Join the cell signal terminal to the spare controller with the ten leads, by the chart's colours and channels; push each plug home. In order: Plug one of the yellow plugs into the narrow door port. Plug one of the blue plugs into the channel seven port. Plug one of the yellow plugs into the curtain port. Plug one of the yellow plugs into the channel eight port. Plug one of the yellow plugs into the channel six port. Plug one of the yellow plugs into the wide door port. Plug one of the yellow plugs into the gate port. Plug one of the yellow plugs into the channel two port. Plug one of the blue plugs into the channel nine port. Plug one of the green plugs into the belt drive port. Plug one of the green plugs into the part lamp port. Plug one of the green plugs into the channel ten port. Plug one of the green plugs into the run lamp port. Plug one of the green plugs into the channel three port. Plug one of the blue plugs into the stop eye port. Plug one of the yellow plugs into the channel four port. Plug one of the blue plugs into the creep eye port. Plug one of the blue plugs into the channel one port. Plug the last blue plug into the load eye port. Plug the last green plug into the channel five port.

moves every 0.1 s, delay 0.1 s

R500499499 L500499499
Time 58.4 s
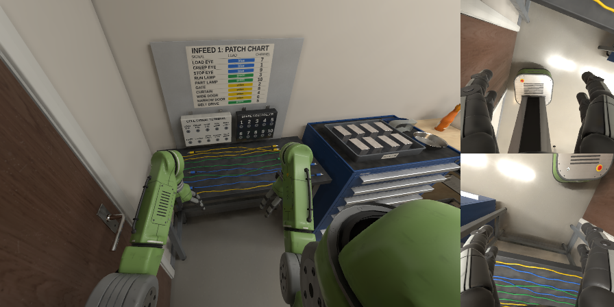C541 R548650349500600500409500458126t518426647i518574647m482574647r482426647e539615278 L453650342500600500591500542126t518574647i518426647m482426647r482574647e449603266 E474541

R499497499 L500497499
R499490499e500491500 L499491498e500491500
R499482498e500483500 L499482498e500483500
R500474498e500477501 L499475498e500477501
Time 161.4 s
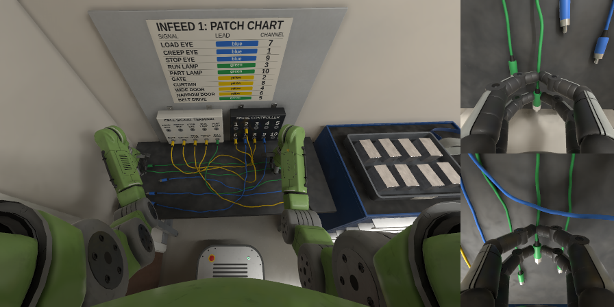C557 R554686351500600500490500599000t519493644i518505643m482511644r482489644e549636275 L395683349500600501498500400000t519506643i518497642m482489644r482512644e431635281 E500557

R501486510500477500500 L544467510499517500500r500461475
R500489511500477500500 L545468511499518500500
R500491511500477500500e500496508 L547471511499519499500e515485507
R500491510500477500500 L548474510500520499500
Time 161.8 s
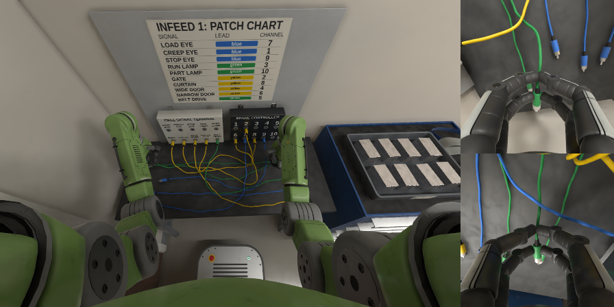C557 R554681356500600500458500591000t519493644i518505643m482511644r482489644e549633280 L412670353499600500475500403000t519506643i518496642m482489645r482512645e436631284 E500557

R501491509500477500500 L550478509500522499500t499479487
R501493508500477500500 L551483509499524499500
R500493508500477500500 L552486509499525499500
R500495508500478500500 L551490508500526500500t500479487
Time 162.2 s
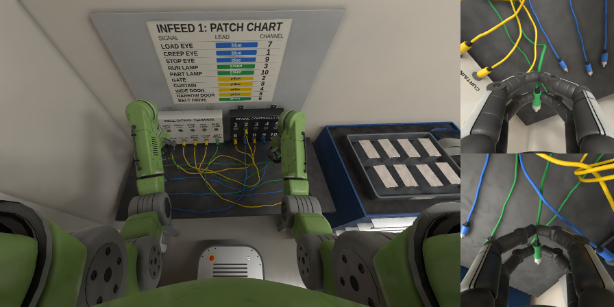C557 R554678360500600500431500572000t519493644i518505643m482511644r482489644e549631285 L433663357500600499445499417000t518506643i518496642m482489645r482511645e444626286 E500557

R500495509500478500500 L551492508500526500500
R500495508500477500500 L550492508500526499500
R500496508500477500500 L550491509500526499500
R500496508501477500500 L550491508500526499500
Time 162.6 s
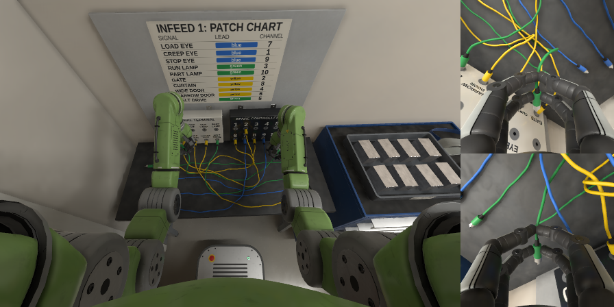C557 R554677363500600499411501545000t519493644i518505643m482511644r482489644e549628288 L454659361499600499418499443000t519506643i518496642m482489645r482511645e451623289 E500557

R500496508501477500500 L551491508500526499500
R500497509500477500500r500539475 L549491508501526499500
R500499511500479500500 L545493510501524499500
R500501512500482500500 L538497512500521499500
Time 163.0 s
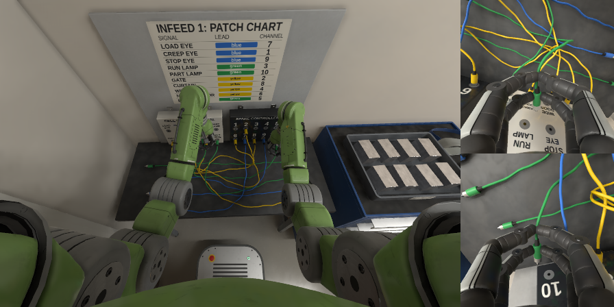C557 R554676369500600499401500510000t519493644i518505643m482511644r482489645e549625292 L477656365499600500402499482000t519506643i518496642m482489645r482511645e460619295 E500557

R499504513501488500500 L523502514500515499500
R499505512501493500500i500469478m500462475 L508506514501508500500
R499503507 L500504509501503500500
hold
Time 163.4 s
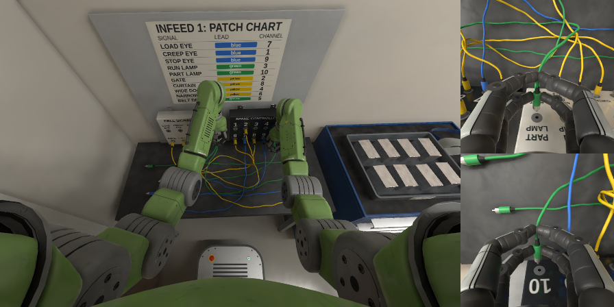C557 R554678373500600500400500498000t519493644i518505643m482511644r482489645e549623296 L483658370499600499400499496000t519506643i518496642m482489645r482511645e463617299 E500557

R499499498
R499499497500500500500
hold
hold
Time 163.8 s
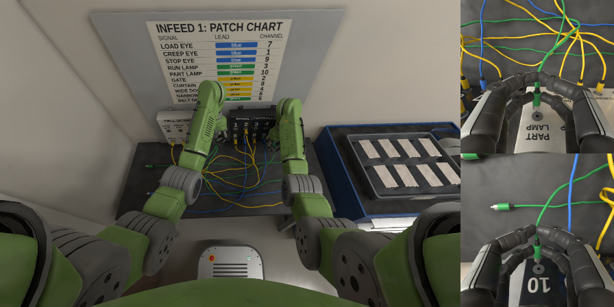C557 R554678373500600500400500498000t519493644i518505643m482511644r482489645e549623297 L483657371499600500400499497000t519506643i518496643m482489645r482511645e463617300 E500557

L499500500
Lm500539474
hold
hold
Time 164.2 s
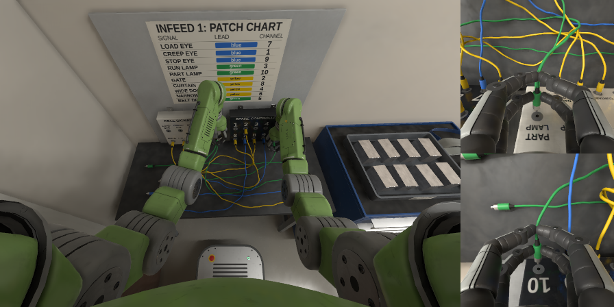C557 R554678373500600500400500498000t519493644i518505643m482511644r482489645e549623296 L483658371499600500400499496000t519506643i518496643m482489645r482511645e463617299 E500557

hold
R499498501 L498499501
R499498504500501500500 L497499505
R499498506 L498499506
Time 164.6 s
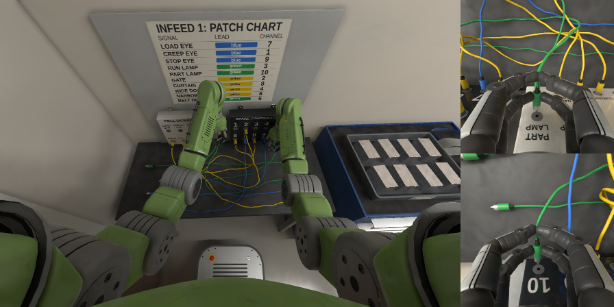C557 R553678375500600500400500498000t519493644i518505643m482511644r482489645e549622298 L483658372499600500400499496000t519506643i518496643m482489645r482512645e463617301 E500557

R499499505 L498499505
R499499504 L499499504
R499499503 L499499503
R500498504 L499498504
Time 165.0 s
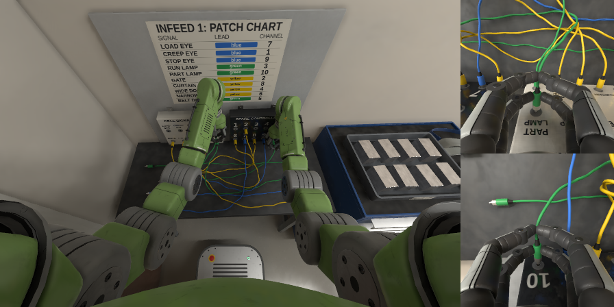C557 R553678376500600500400500499000t519493644i518505643m482511644r482489645e549621299 L483658374499600500400499496000t519506643i518496642m482489645r482512645e463616302 E500557

R499498506 L499499506
R499499508r500539474 L499499508
R499499510 L498499510
R499499511 L498499511
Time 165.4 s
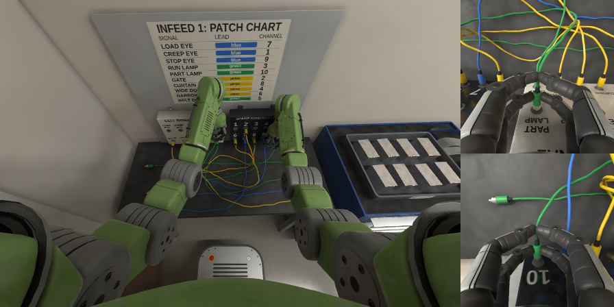C557 R553678379500600499400500499000t519493644i518505642m482511644r482489645e549619304 L483658377499600499400499496000t519506643i518496642m482489645r482512645e463614306 E500557

R500498512501500500500 L498499512
R500498511 L499500510
R500499507 L498499508
R500499503t499524485 L498499503
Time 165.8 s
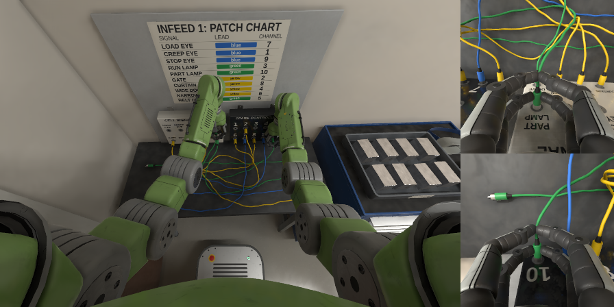C557 R553678382500600499400500499000t519493644i518505642m482511645r482489645e549618307 L483658379500600499400499496000t519506643i518496642m482489645r482512645e464613309 E500557

R500499499 L499499500
R500499498i500468478 L499500499
hold
hold
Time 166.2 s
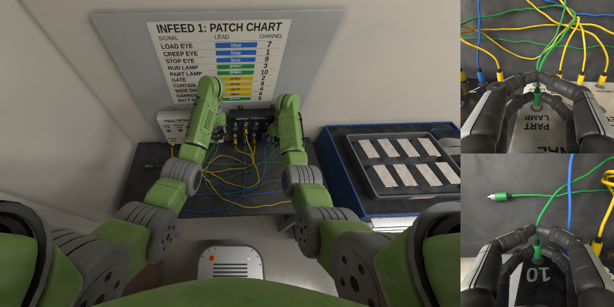C557 R553678379500600500400500499000t519493644i518505642m482511645r482489645e549620302 L483658377500600500400499496000t519506643i518496642m482489645r482511645e463615305 E500557

Ri500469478 Lm500539475
Rt499516491i500477487m500471484r500530483 Lt500486492i500521487m500530483r500470483
Rt499502498i500496498m500490496r500511495 Lt500500499i500502499m500510496r500489496
Rt500491502i500510503m500504501r500496501 Lt500510503i500488503m500496501r500504501
Rt499490503i500513504m500506502r500494502 Lt500512503i500485504m500493501r500506501
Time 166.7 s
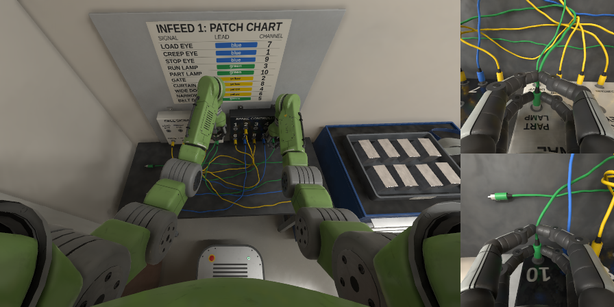C557 R553677379500600500400500499000t519491644i518506643m482512645r482488645e549620302 L482657377499600500400499496000t519508643i518496643m482488645r482512645e463615305 E500557

Rt500490503i500514504m500506502r500493502 Lt500510503m500494501r500506501
R499499498t500496501i500507502r500495501 L499498498t500504501i500494502m500495501
R499492494500501500500i500501500m500501500r500499500 L500490494500499499500t500500501m500499501r500501501
R500485490500503500500 L498484489500496499500
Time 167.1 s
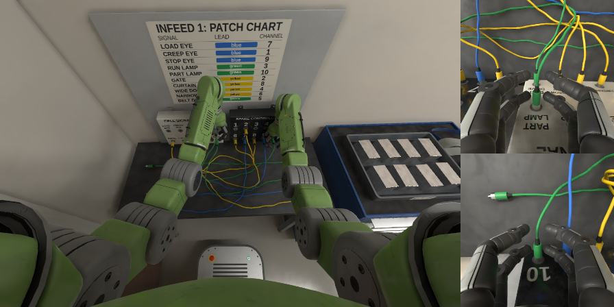C557 R553677378500600500400500499021t519482647i518519647m482518647r482481647e549620300 L482657376499600500400499496020t519518646i518482647m482481647r482518646e463614303 E500557

R503482486500509500500t500501500 L486484485500490500500m500501500
R505484484500515500500 L472489485500483500500
R507490484500520500500 L460498487500478500500
R509496486499522500500 L453505490499475500500
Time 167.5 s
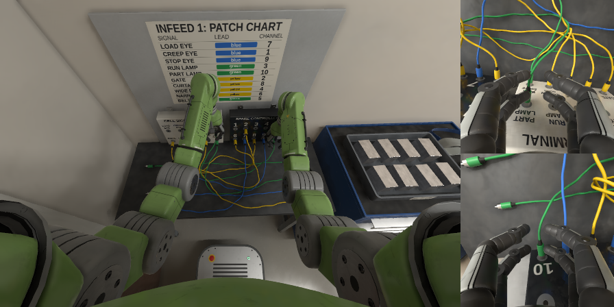C557 R555671374500600501401500515019t519483647i518518647m482518647r482482647e550622296 L475652372500600501402500479019t519517647i518482647m482482647r482518647e458616299 E500557

R510500488499523500500 L450508491499474501500
R510499489499523500500 L451507492499474501500
R510500488499524500500 L452507491500474500500
R510500488500524500500 L452507490500474500500
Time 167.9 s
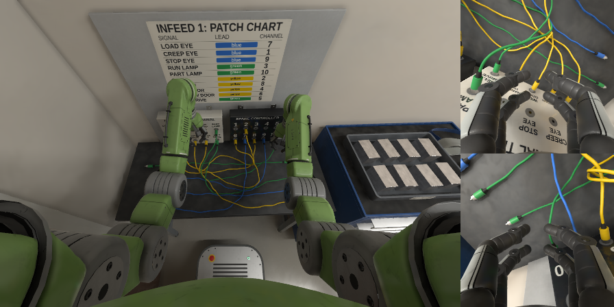C557 R559670368500600500411500546019t519483647i518518647m482518647r482482647e552624293 L455655368500600500417500444019t519517647i518482647m482482647r482518647e450620295 E500557

R509502489500523500500 L452507490500475500500
R508504490500523500500 L452507490499475501500
R507507492499523500500 L451508491500474501500
R506509494499523500500 L452509491500474501500
